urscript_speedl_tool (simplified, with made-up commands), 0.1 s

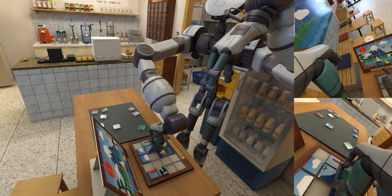R 80 631 647, -1 100 2, -41 -2 91, 23, tips 24 28 134, 25 86 136, 9 56 78. L 220 162 421, 0 100 0, 75 0 66, 119, tips 22 14 152, 30 -130 154, 6 -130 154. Base. Camera 666, 2 47 88, 100 -5 0

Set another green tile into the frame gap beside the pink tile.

right: speedl(in_tool([-0.014, -0.030, 0.003, 0.00, 0.00, 0.00]), a=5)
right: rq_move(239)
right: set_thumb([0.000, 0.000, 0.000])
right: set_index([0.000, 0.000, 0.000])
right: set_middle([0.000, 0.000, 0.000])
left: speedl(in_tool([0.000, 0.000, 0.000, 0.00, 0.00, 0.00]), a=5)
left: rq_move(0)
left: set_thumb([0.000, 0.000, 0.000])
left: set_index([0.000, 0.000, 0.000])
left: set_middle([0.000, 0.000, 0.000])
set_base([0.000, 0.000, 0.00])
